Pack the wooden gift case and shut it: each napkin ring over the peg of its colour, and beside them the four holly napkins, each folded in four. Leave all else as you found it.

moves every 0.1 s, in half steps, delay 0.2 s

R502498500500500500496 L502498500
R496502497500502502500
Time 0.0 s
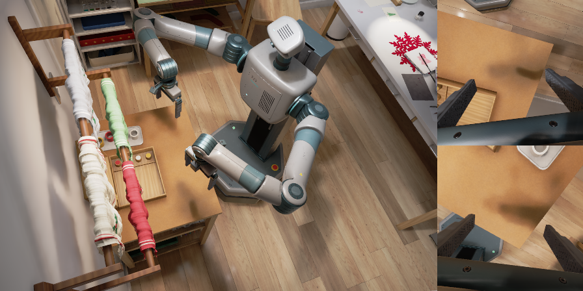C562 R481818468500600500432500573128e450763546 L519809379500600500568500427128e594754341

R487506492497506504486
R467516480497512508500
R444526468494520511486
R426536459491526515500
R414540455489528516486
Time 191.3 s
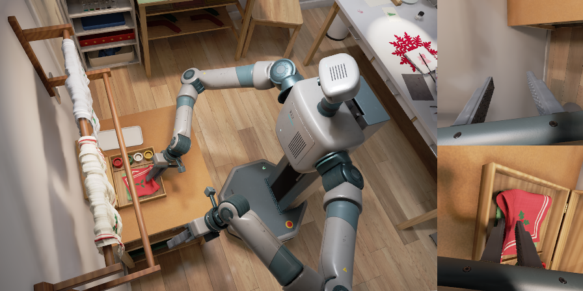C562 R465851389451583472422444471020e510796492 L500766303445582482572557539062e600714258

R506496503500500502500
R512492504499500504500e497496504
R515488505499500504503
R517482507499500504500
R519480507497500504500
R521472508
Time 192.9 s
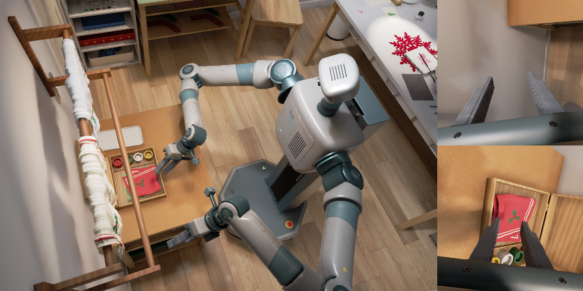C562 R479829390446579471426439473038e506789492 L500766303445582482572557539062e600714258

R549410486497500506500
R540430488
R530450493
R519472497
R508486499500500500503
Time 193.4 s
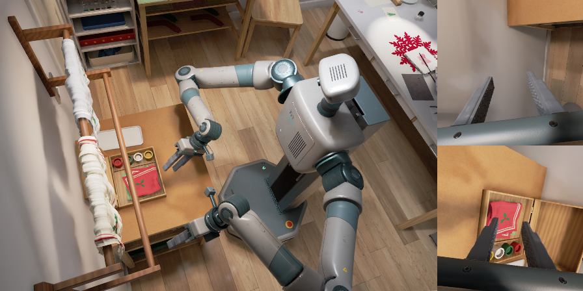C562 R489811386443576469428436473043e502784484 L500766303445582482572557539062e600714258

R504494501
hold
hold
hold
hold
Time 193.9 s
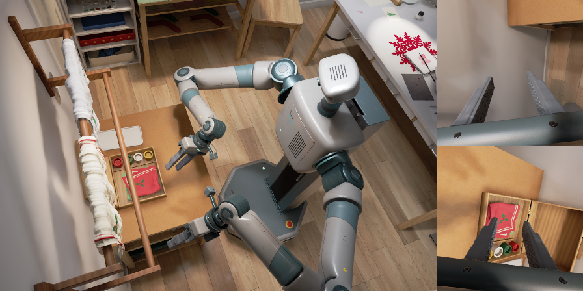C562 R490809386443576469428436473046e502783482 L500766303445582482572557539062e600714258

R502496502 L502496502
R502490502e498486500 L502488502e496492501
R502478502e498474500 L502476502e496480501
R502464502e500462500 L502464502e496468501
R502452502e500454498 L504452503e496458501
R502442502e499448496 L504442503e496450501
R502440500e499446496 L502440502e498448502
R502442500e498448498 L502442502e496450501
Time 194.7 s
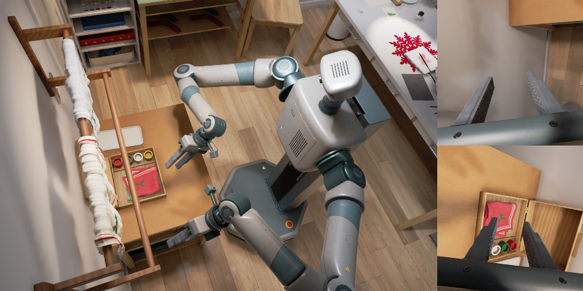C562 R490803386443576469428436473046e501776482 L500760303445582482572557539062e600707258

R502446502e500450498 L502446502e496452501
R502450502e500452500 L502450502e496454501
R502452502e500454500 L502452502e496454501
R502452502e500454500 L502452502e496456501
R502452502e500454498 L502450502e496456501
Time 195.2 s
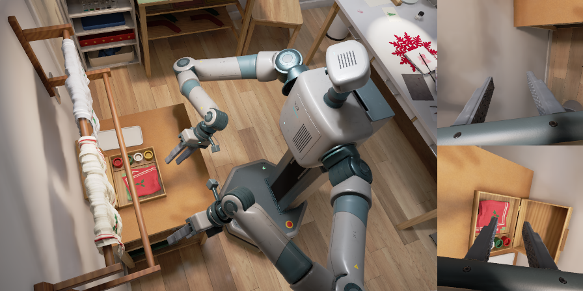C562 R490791386443576469428436473046e501765482 L500749303445582482572557539062e600696258

R502454502e500456500 L502454500e496458499
R502454502e500456500 L502454500e496458499
R502456502e502456500 L502456502e496458499
R502452502e500454498 L502450502e496454501
R502454502e500456498 L502452502e496456501
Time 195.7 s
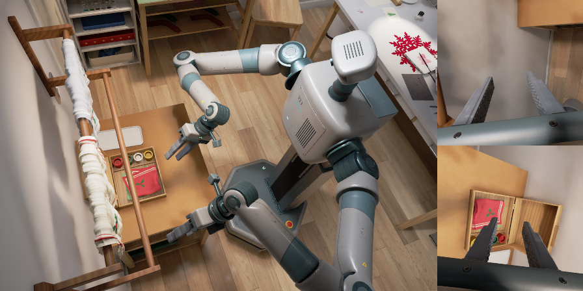C562 R490782386443576469428436473046e501756482 L500739303445582482572557539062e600687258

R502456502e500458498 L502454502e496458501
R502460500e502460500 L502460502e496462499
R502454500e502456500 L502454502e496458501
R502454502e502454500 L504452503e496456499
R502450502e500452500 L504450503e496454501
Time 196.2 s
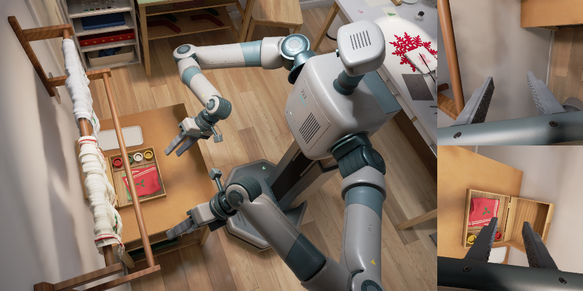C562 R490773386443576469428436473046e501747482 L500730303445582482572557539062e600678258

R502454502e500454500 L504454503e496456501
R502452502e500454498 L502454502e496458501
R502454502e500456500 L502454502e494458501
R502454502e502456500 L502454502e494458501
R502452502e502454500 L502450502e496454501
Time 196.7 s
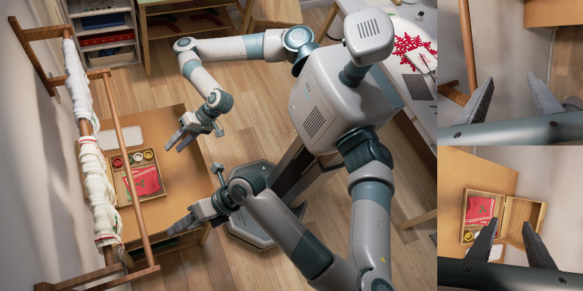C562 R490763386443576469428436473046e501737482 L500721303445582482572557539062e600668258

R502452502e502454500 L502452502e496454501
R502458502e502456500 L502456502e496456499
R502468502e504464503 L502468502e494466499
Le494482499
hold
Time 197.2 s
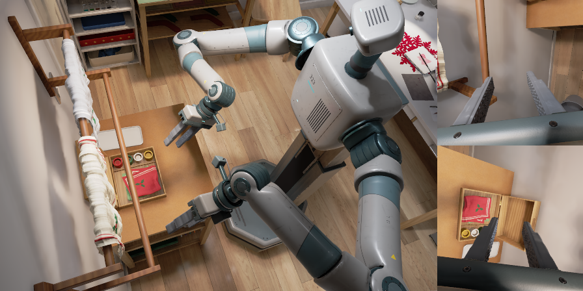C562 R490753386443576469428436473046e501728482 L500711303445581482572557539062e600659258

hold
hold
L504496503
hold
hold
R501484496500500502500 L502488502
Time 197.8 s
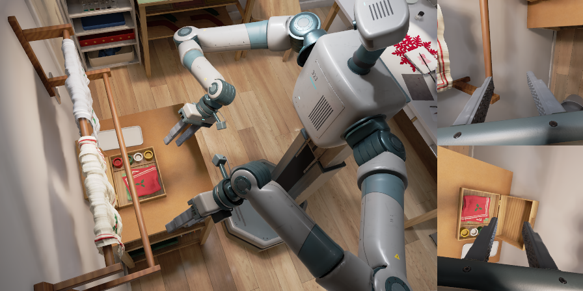C562 R490753386443576469428436473046e502727483 L500710303445582482572557539062e600658258

R498470489 L498480500500502502500
R491442478499502504500 L494464497497502506500
R487418467499502506503e468426458 L493452493497504508500
R485398459497500506500e462390457 L491440492497504508500
R483388457497500506500e462364461 L489434490497506508500
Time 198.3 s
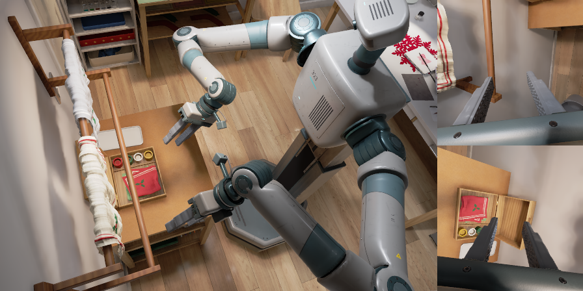C562 R489745383442575469429434474049e499722478 L499706302443580481571559538062e601657258

R483384455497500506500e470360461 L489432492496506510500
R481384456497500508500e481374458 L489432492496506510500
R481384454497500508500e486394459 L489432492496506510500
R481384454497500506504e494388463 L487432492494506509500e504496503
R479382456497500506500e498392463 L487432494494506509500e505482507
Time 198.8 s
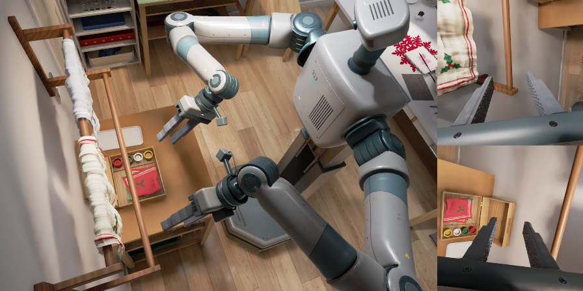C562 R484722373438572468432431475049e493695469 L497692300438576482569564534062e604653258

R479380456497500508504e502404464 L487430494494504509500
R481384456497500508500e507418457 L489430494496504510500
R483384455497500508500 L489432494496506510500
R481384456497500508500 L489432492496506510500
R481382454497500508503 L489432492496506510500
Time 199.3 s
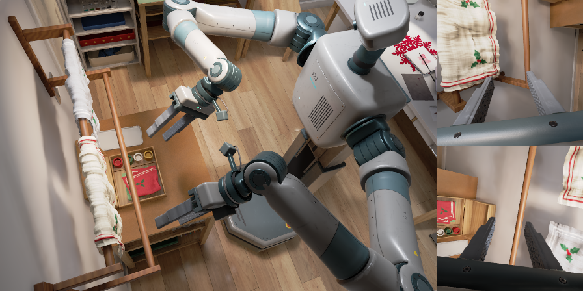C562 R480698363435568467435427477054e493674461 L494679298432571482566570529062e605648259

R481384456497500508500 L487432492496506510500
R481384456495502507500 L487430494494506509500
R481384456495500507500 L489430494494506509500
R481384456495500507503 L488432496494504509500
R483386459497500508500 L491434494496504510500
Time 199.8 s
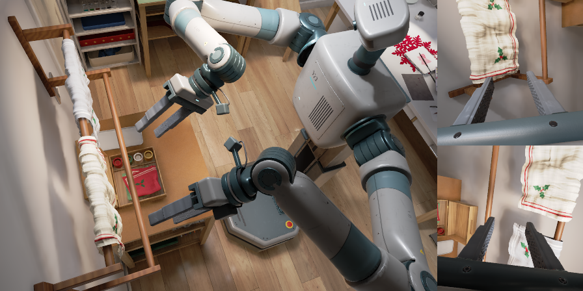C562 R476677354432565466438424478057e497660451 L491666295428567484563574524062e606646260

R484394461497500508500 L490436496496504510500e499484508
R487414469 L492448497497504508500e501486506
R491436480 L494462499
R495464491497500504500
R498482500 L499488504500502502500
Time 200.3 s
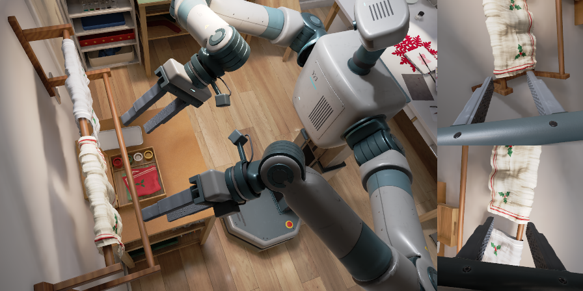C562 R472655345430562465441422480060e502649443 L489654293423562484559578521062e607642261

hold
L501496504500500502500
hold
hold
hold
